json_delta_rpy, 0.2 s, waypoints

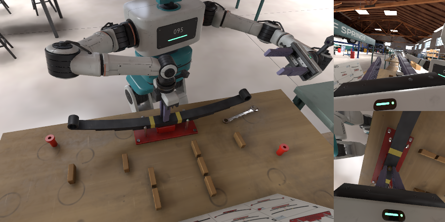R 343 -184 89, -1 0 -100, 99 -13 -1, 18. L 545 83 393, -13 -96 25, -94 20 27, 62. Base. Camera 795 -483 743, -54 37 -75, 54 84 3

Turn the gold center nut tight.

{"right": {"position": {"x": 5.7, "y": -1.6, "z": -1.0}, "rotation": {"roll": -0.2, "pitch": -0.5, "yaw": -26.0}, "grip": 0.00}, "left": {"position": {"x": 1.5, "y": -0.3, "z": -0.6}, "rotation": {"roll": 0.0, "pitch": 0.1, "yaw": 0.0}}, "base": {"forward": 0.1, "left": 0.0, "turn_left": 0.0}}
